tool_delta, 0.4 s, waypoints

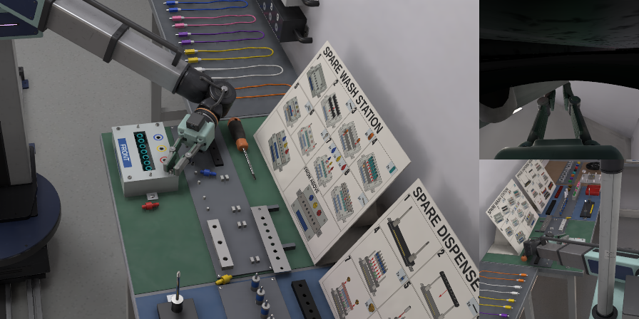R -50 1076 1181, -41 16 -90, 91 0 -41, 14. Base. Camera 1137, 6 66 75, 100 -9 0

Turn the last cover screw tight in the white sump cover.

R470500495500505497500 B500500500
